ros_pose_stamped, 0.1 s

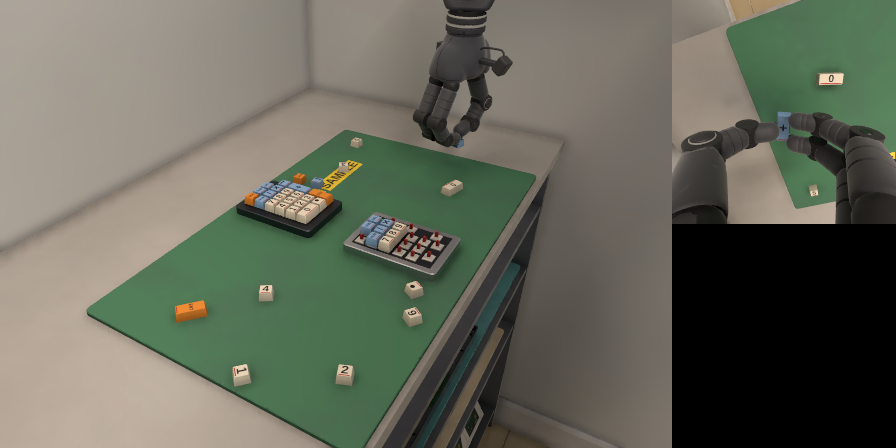R 852 -342 58, 0 0 -100, -15 99 0, 9, tips 0 -17 159, 15 14 160, -15 14 160. Base. Camera 194 257 458, 73 -41 -55, -49 -87 -1
pose: {position: {x: 0.8520, y: -0.3425, z: 0.0577}, orientation: {x: 0.076, y: -0.997, z: -0.001, w: 0.002}}
gripper: {position: 0.0087}
thumb: {thumb_x: 0.0000, thumb_y: -0.0169, thumb_z: 0.1587}
index: {index_x: 0.0152, index_y: 0.0143, index_z: 0.1598}
middle: {middle_x: -0.0152, middle_y: 0.0143, middle_z: 0.1598}
base: {forward: 0.0000, left: 0.0000, turn_left: 0.000}

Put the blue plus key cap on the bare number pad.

pose: {position: {x: 0.8435, y: -0.3303, z: 0.0580}, orientation: {x: 0.184, y: -0.983, z: -0.001, w: 0.003}}
gripper: {position: 0.0000}
thumb: {thumb_x: 0.0000, thumb_y: -0.0127, thumb_z: 0.1557}
index: {index_x: 0.0152, index_y: 0.0103, index_z: 0.1579}
middle: {middle_x: -0.0152, middle_y: 0.0103, middle_z: 0.1578}
